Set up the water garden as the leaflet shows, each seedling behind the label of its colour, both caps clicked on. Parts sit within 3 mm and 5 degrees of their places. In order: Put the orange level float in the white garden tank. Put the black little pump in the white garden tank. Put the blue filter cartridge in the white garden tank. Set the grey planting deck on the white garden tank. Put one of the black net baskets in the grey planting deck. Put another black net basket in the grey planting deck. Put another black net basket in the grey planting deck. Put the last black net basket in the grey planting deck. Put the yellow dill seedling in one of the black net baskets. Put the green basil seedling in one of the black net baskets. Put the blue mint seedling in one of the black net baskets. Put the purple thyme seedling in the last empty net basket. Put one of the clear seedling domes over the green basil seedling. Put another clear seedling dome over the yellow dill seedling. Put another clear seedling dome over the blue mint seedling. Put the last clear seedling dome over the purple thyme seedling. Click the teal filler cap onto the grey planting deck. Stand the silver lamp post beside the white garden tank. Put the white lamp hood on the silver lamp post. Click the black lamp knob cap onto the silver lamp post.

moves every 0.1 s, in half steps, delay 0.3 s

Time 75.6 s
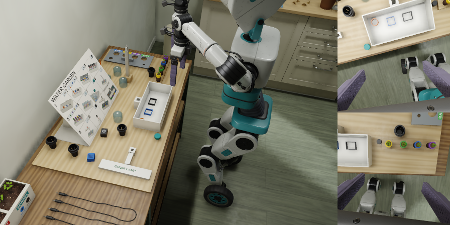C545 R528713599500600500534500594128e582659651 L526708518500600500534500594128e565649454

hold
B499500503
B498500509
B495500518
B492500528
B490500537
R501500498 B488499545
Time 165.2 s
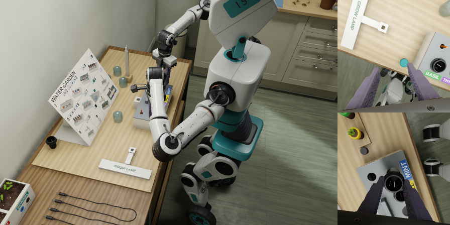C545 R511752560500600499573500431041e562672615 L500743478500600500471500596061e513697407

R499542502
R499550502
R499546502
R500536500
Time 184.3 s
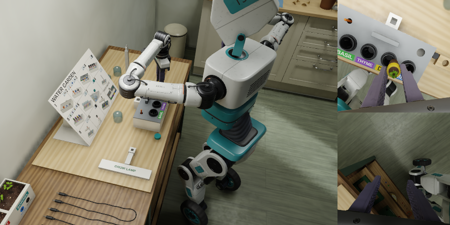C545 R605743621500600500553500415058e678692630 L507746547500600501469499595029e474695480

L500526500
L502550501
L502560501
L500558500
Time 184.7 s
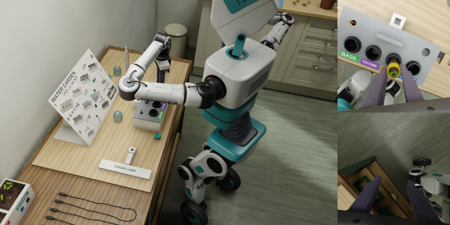C545 R605743621500600500553500415058e678692630 L507746545500600500471500596029e474696480

L500544500
L500530500
L500516500
hold
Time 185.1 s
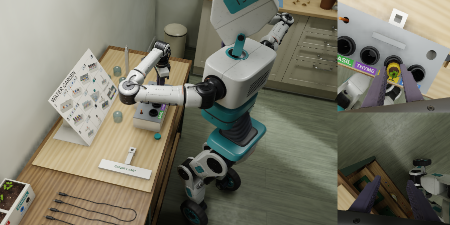C545 R605743621500600500553500415058e677692630 L507758545500600499471501596029e474701479

L500500500
hold
L500500500502500501512
hold
hold
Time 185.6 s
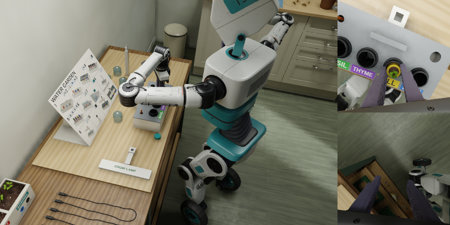C545 R605743621500600500553500415058e677692630 L507763545500600499471501596029e474703478

hold
hold
hold
hold
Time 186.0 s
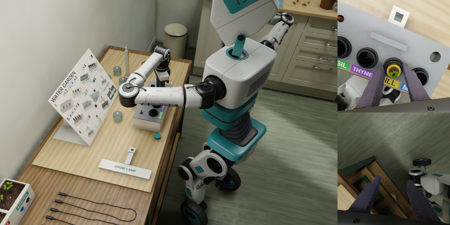C545 R605743621500600500553500415058e677692630 L507763545500600500471500596041e474703478

hold
L500470500e500478506
L500444506500498500525
L502446542501494496500
L503462580502488492500
L504482606503484489500
L503498614505482489500
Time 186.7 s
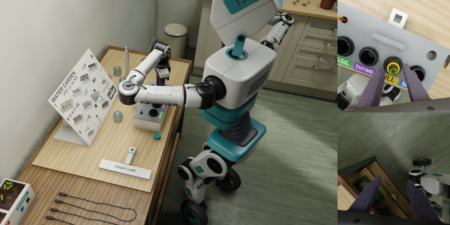C545 R605743621500600500553500415058e677692630 L507756546500600500470500595041e474700479

L503510614505480489500
L503516616507480490500
L503520616509482490500
L503520616509482490500
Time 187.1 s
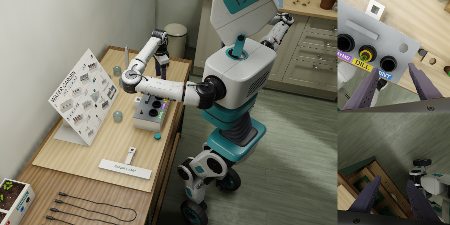C545 R605743621500600500553500415058e677692630 L508751567507600503460500591066e476698496

L502518618509480490500
L503518616509480492500
L502518599508484494500
L500514575507488496500
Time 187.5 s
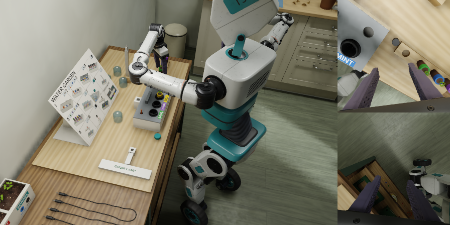C545 R605743621500600500553500415058e677692630 L509755592515598509447501585066e483701514

L498508541
L498502512504498501500
hold
hold
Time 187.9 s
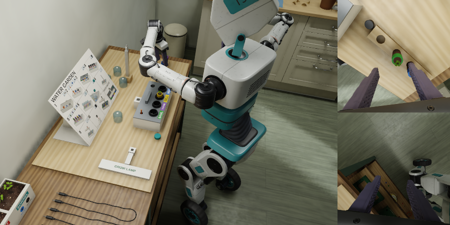C545 R605743621500600500553500415058e677692630 L510758613520597515437501578066e493702529

L499532502501500498500
L499558502
L498560501
L498544501
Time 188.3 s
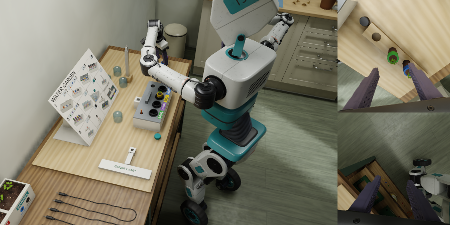C545 R605743621500600500553500415058e677692630 L509758615519597516436499577066e493702529

L500524500
hold
hold
L501500498502500501461
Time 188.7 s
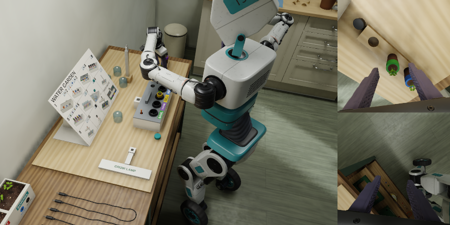C545 R605743621500600500553500415058e677692630 L509770615520597516436500577066e494708529

hold
hold
hold
hold
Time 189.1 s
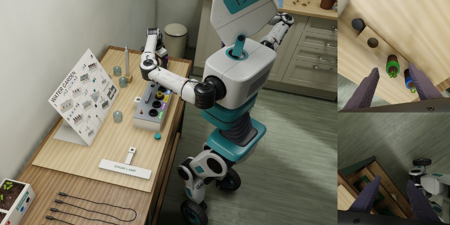C545 R605743621500600500553500415058e677692630 L509771615520596517437499577066e493709528

hold
hold
hold
L499472502
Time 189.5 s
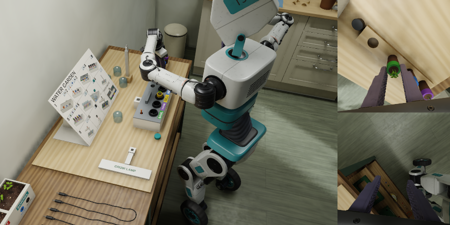C545 R605743621500600500553500415058e677692630 L509771615520596517437499577029e493709528

L500444494
L497436453498512499500
L494442410498524499500
L490444388500530500500
L491444383501530498500
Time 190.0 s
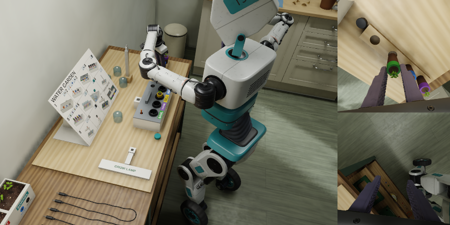C545 R605743621500600500553500415058e677692630 L509763613520596517437499578029e492706528

L492444381499532498500
L490448380498532499500
L491452378498532499500
L491454376496532499500
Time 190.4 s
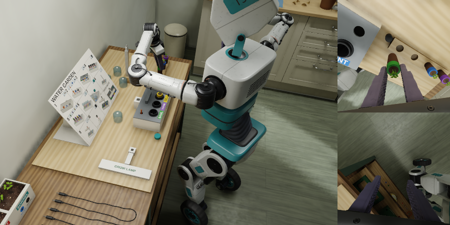C545 R605743621500600500553500415058e677692630 L507751589523596513455499590029e481702510

L489460376496534499500
L490468374496534499500e492488408
L489484371496534499500e498488395
L489500371498534499500e508488392
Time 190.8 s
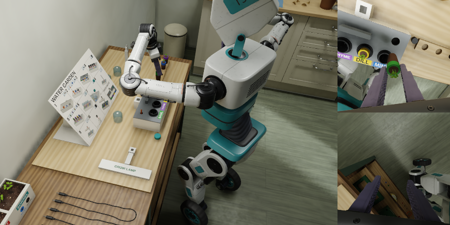C545 R605743621500600500553500415058e677692630 L505740563525597507478499598029e475700491

L490522374498534499500e516502386
L491538378496532499500
L492540395496528499500
L493532419498522499500
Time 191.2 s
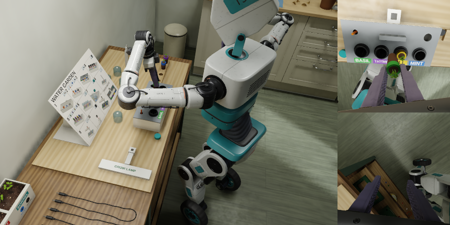C545 R605743621500600500553500415058e678692630 L502738535525597500503499600029e475697468

L495518455498512499500
L498506485
L501500498498502499500
hold
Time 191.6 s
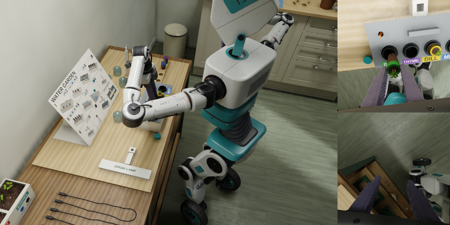C545 R605743621500600500553500415058e678692630 L501745514525597495521500598029e481700447

L500504500
L500526500
L501548498
L501558498
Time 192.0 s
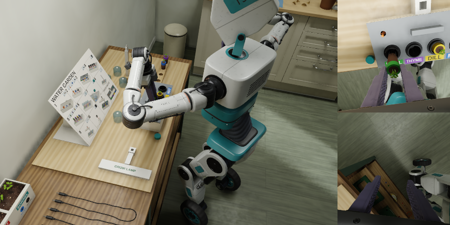C545 R605743621500600500553500415058e678692630 L501746514525596494523501597029e481700445

L500556500
L500544500
L501530498
L500514500
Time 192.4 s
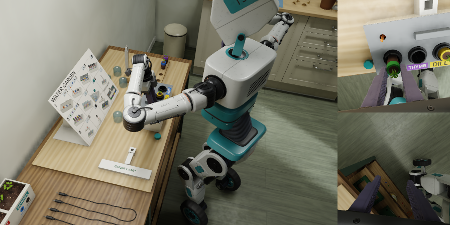C545 R605743621500600500553500415058e678692630 L501756513526596493523501597029e482702444

L500504500
hold
L500500500
L500500500502500501517
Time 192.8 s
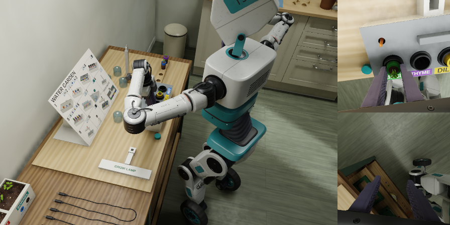C545 R605743621500600500553500415058e678692630 L501762513526596493523501597029e482704443

hold
hold
hold
hold
hold
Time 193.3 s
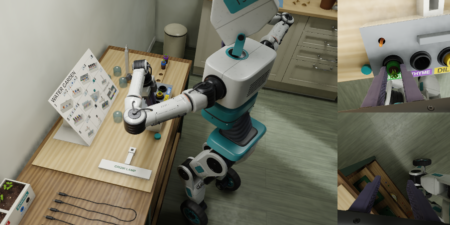C545 R605743621500600500553500415058e678692630 L501762513525597494523500597029e483704442

hold
hold
R465506504499498502508 L500472500
R429512506496498505500 L499442498499500502514
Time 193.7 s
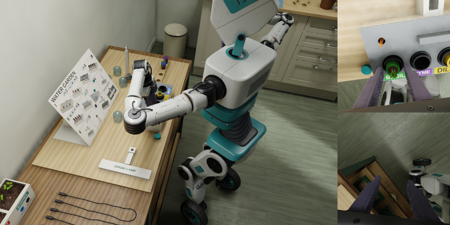C545 R605743621500600500553500415058e678692630 L501762513525597494523500597046e483704442

R405516509496496507500 L485434481504498516500
R391518509496496507500e415460531 L472438462507500531500
R385518507495496509500e406462526 L471448458509500534500
R382518510495496509500e406474522 L476462468506500527500
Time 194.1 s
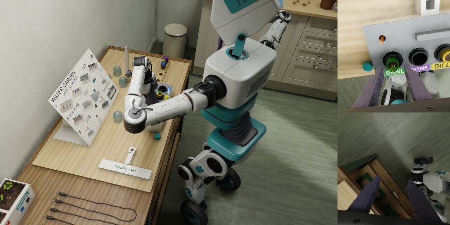C545 R597744622499600499554500416066e672689633 L501755513525597494523500597046e482703443

R382520510495494509500e405484517 L486480483504500514500
R382518510495494511500e405494511
R382518510495496511500e408500506
R383518509495496511500 L500500500498500499500
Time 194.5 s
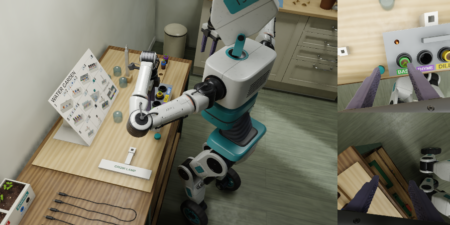C545 R573749624494600495557499418066e651681639 L495744505502600501522499597060e488699434

R383518509495496509500
R382518510495496509500
R382518510495496511500
R386518510497496511500
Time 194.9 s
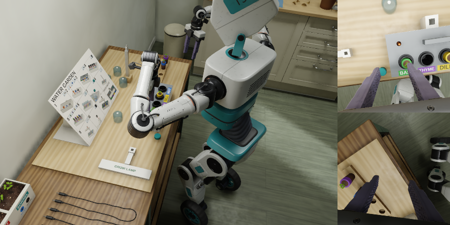C545 R547753626488599490560499420066e630680641 L494743505500600501522499597060e488699433

R403516509497496510500
R425512507
R457506504499498504500
R487502502
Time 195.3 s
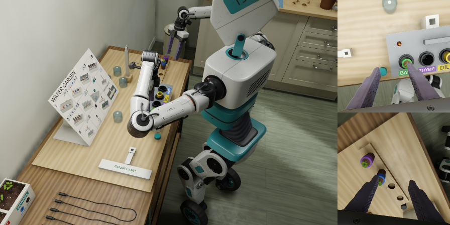C545 R522757628483597485563499422066e608686637 L494743505500600500522499598060e488699433

hold
hold
hold
hold
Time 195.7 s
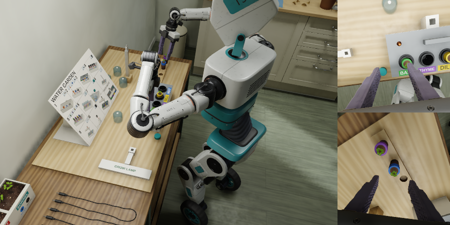C545 R511759629481597483564499423066e599689634 L494743505500600501522499598060e488699433

R499528502
R499556502
R499560502
R498544501e498516499
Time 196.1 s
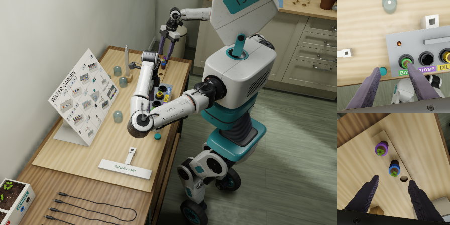C545 R511759629480597484564500423066e599689634 L494743505500600501522499598060e488699433

R500522500e498504499
R500506500
hold
R500500500500500500461
